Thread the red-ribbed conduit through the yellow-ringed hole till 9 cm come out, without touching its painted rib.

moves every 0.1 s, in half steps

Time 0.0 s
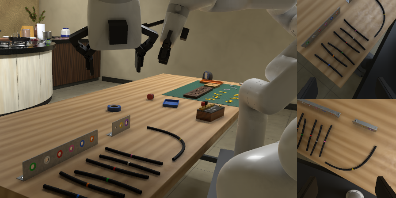C514 R513528518475595480507522597089e633488518 L483522417498590544597492521089e561486317

L500500500500500500490
L502514506506498502500
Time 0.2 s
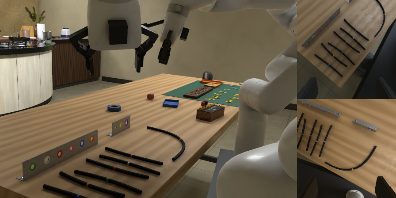C514 R513529518475595480507522597089e633488518 L483522417498590544597492521085e561486317

L505534518516496505481
L507560530524492507500
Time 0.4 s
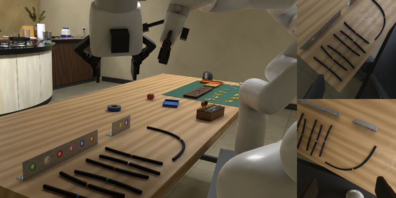C514 R513528518475595480507522597089e633488518 L483526419496587549597492522070e562487316

L507576540530488511490
L510588546532484513500
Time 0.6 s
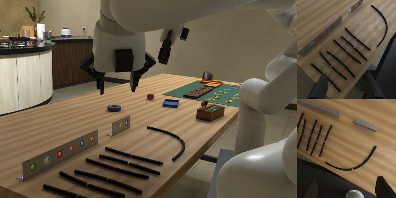C514 R513529518475595480507522597089e633488518 L484532422492583555597493524062e564489313

L512594548533480515489
L510592548531474515500
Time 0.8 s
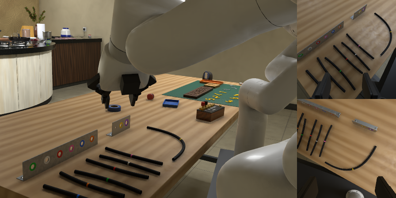C514 R513528518475595480507522597089e633488518 L485543428483575564595494531051e564491311

L510594546526468513489
L507588542520466513500
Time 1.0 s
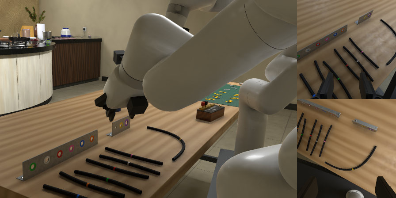C514 R513528518475595480507522597089e633488518 L486551433474569568591495541042e562490311

L509586540514464513489
L507576538510462514500
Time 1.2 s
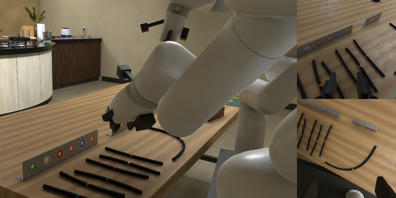C514 R513528518475595480507522597089e633488518 L487560436463565567586496551032e555484318

L507570536508460512500
L507562534506460510500
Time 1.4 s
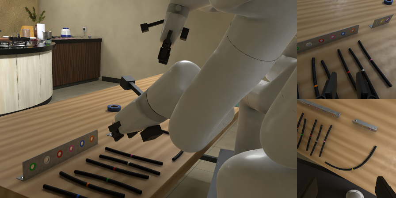C514 R513528518475595480507522597089e633488518 L487564439455562564580498559032e552478333

L507558530504460506500
L509554526502460504500
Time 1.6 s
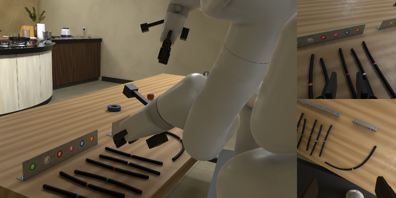C514 R513528518475595480507522597089e633488518 L488571443444560557570498571032e548475349

L507554522498460502500
L507546518496462502500
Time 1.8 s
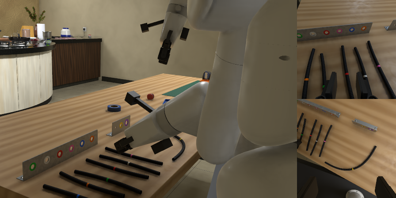C514 R513528518475595480507522597089e633488518 L489575444439560551563498578032e541476362

L504540514496464500500
L504530510498470500500
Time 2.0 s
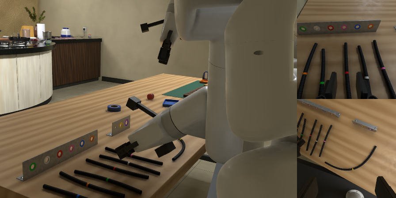C514 R513528518475595480507522597089e633488518 L489579446432561541551499586032e534479373

L504522508498476498500
L502514504498484500500
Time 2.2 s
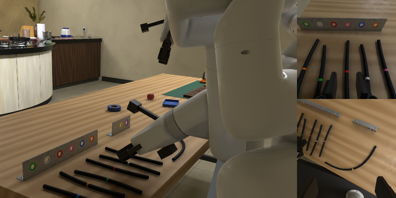C514 R513528518475595480507522597089e633488518 L490581446430561536545499590032e531481379

hold
hold
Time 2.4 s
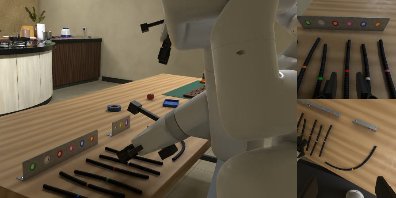C514 R513528518475595480507522597089e633488518 L489582446429561534543500590032e530483382

hold
L500502502500500500491
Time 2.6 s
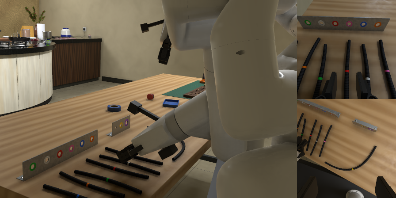C514 R513528518475595480507522597089e633488518 L489582446429561534543500590032e530483382

L500518502
L498534502
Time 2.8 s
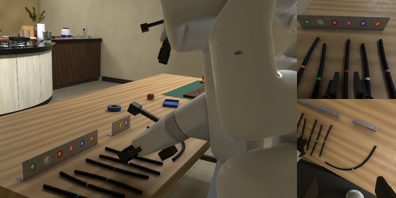C514 R513528518475595480507522597089e633488518 L490584447429561534543500590023e530483383

L498540498500502498500
L500534500
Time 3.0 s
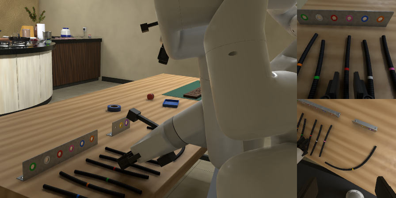C514 R513528518475595480507522597089e633488518 L489588447429562534543500590023e528485386

L502526500500502500500
L500518502
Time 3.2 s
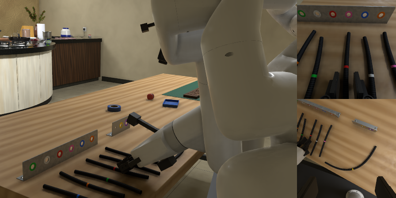C514 R513529518475595480507522597089e633488518 L489590447429562534544500590023e527487388

L500508500
hold
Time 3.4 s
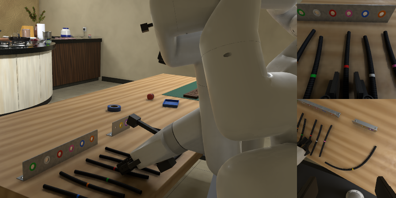C514 R513528518475595480507522597089e633488518 L489591447429562534544500590023e526487389

L500500500
L500500500500500500477
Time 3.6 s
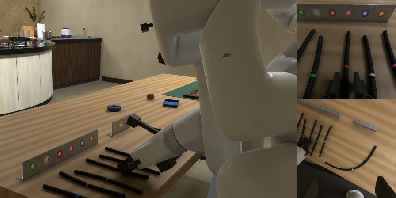C514 R513528518475595480507522597089e633488518 L489591447429562534544500590023e526487389

hold
hold
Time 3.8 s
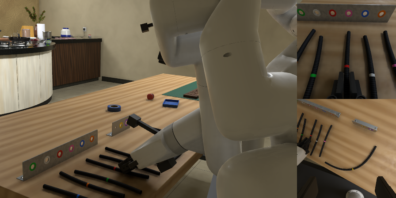C514 R513528518475595480507522597089e633488518 L489591447429562534544500590008e526487389

hold
L500496500
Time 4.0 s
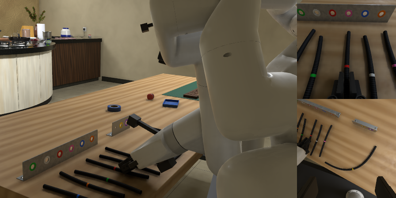C514 R513528518475595480507522597089e633488518 L489591447429562534544500590008e526487389

L500478502
L502458504
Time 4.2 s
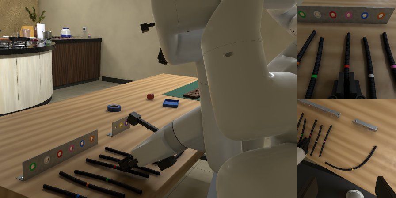C514 R513528518475595480507522597089e633488518 L489588447429561535544500590008e527487388

L506450512
L509458516
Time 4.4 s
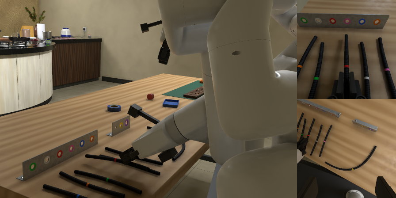C514 R513528518475595480507522597089e633488518 L490583448429561535544500590008e529484384

L508476514
hold
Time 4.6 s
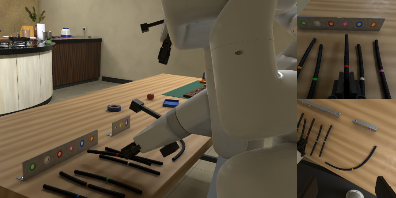C514 R513528518475595480507522597089e633488518 L491581449429562534544500590008e530483383

hold
hold
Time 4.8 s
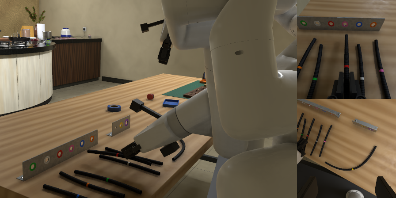C514 R513528518475595480507522597089e633488518 L491581449429562534544500590008e530483383

L511498530500500502500
L524498559502500504500
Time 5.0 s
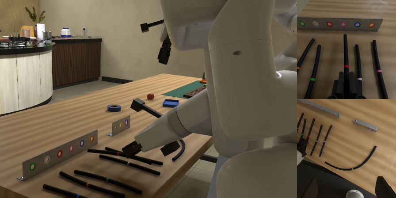C514 R513528518475595480507522597089e633488518 L492581453429561535544500590008e530484384

L537498591502502504500
L542500599502502504500
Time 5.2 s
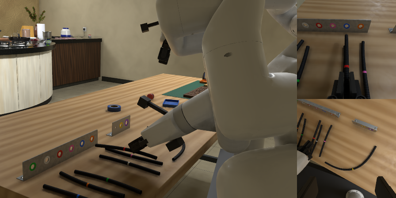C514 R513528518475595480507522597089e633488518 L495581459428560535544500590008e529487390

L544500609502502506500
L546504610502502506500
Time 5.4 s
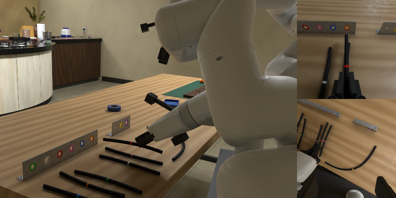C514 R513528518475595480507522597089e633488518 L501581472427559536545500589008e529493397

L544506611504502506500
L540508611504502506500
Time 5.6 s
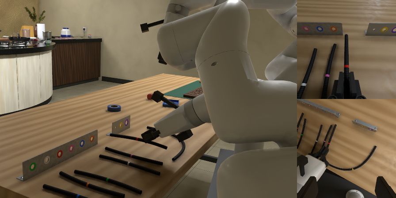C514 R513528518475595480507522597089e633488518 L504582483427557537545500589008e530500405

L538510611504504506500
L529510589
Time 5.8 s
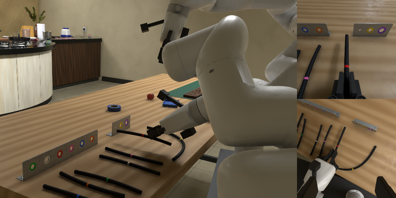C514 R513528518475595480507522597089e633488518 L508583493426555538546501589008e533508412

L514504550
hold
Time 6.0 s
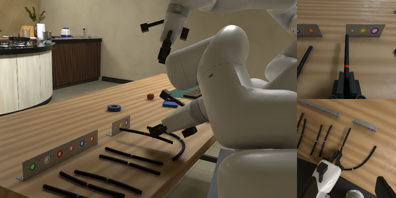C514 R513528518475595480507522597089e633488518 L509583497426555538546500589008e535513415

hold
hold
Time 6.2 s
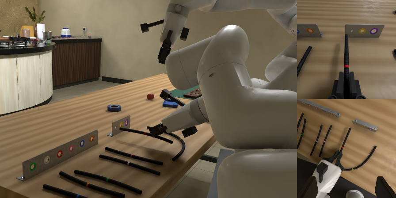C514 R513528518475595480507522597089e633488518 L510583497426555539546500589008e535512415

L500500500
hold
Le526490495
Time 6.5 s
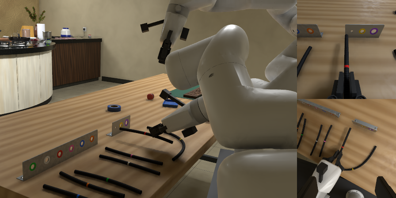C514 R513528518475595480507522597089e633488518 L510583497426555539546500589008e535512415

Le552482490
Le566480488
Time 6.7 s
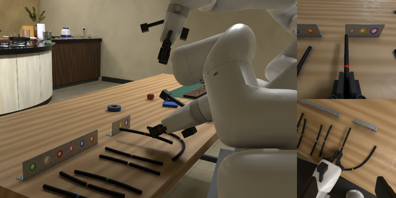C514 R513529518475595480507522597089e633488518 L510583497426555539547500588008e540511414

L500498500e566484488
Le564490488
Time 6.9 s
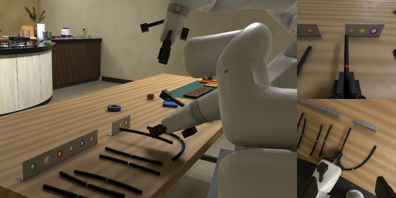C514 R513529518475595480507522597089e633488518 L509583497426554539547500588008e546509413

L502500498e564496488
Le562502488
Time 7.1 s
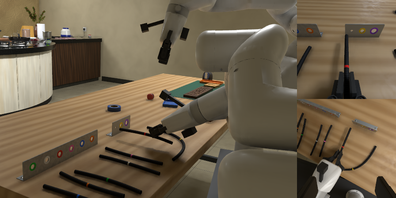C514 R513528518475595480507522597089e633488518 L509583497426555539547500588008e552508411

Le560506488
L502500504e552510492
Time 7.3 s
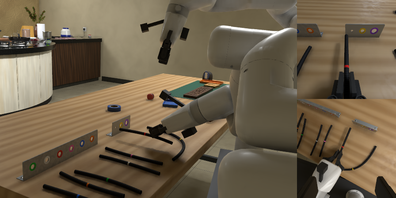C514 R513528518475595480507522597089e633488518 L509583497426554539547500588008e558509410

L505504518500506502500e528512499
L505506532500512502500
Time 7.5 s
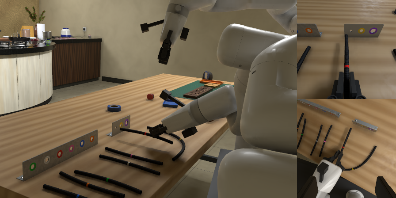C514 R513528518475595480507522597089e633488518 L510583498426554540548500588008e562510410

L503512536500514502500
L503510534502514502500
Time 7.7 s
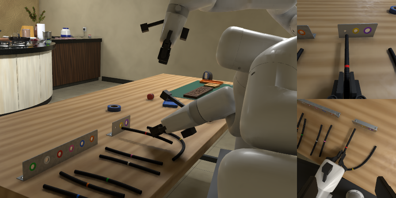C514 R513528518475595480507522597089e633488518 L510584502428554544552500586008e561511411

L501508526502512502500
L497506518
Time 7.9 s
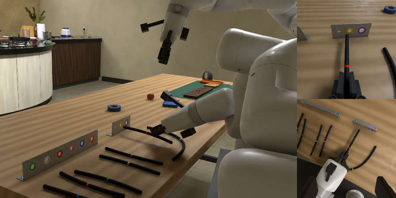C514 R513528518475595480507522597089e633488518 L511585505429553547555500583008e562512411

hold
L500500504500502500500
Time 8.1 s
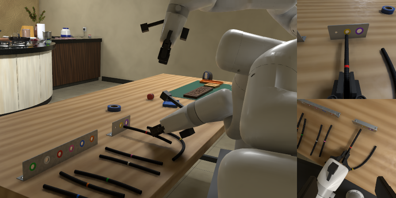C514 R513529518475595480507522597089e633488518 L510586506430553548556500583008e561513411

hold
hold
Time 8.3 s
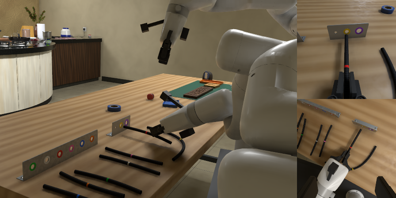C514 R513528518475595480507522597089e633488518 L510586506430553548557500582008e561512411

hold
L496500504
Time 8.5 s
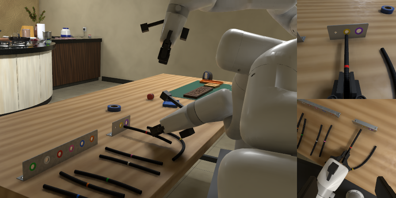C514 R513528518475595480507522597089e633488518 L510586506430553548557500582008e561512411

L494500506
L490500508
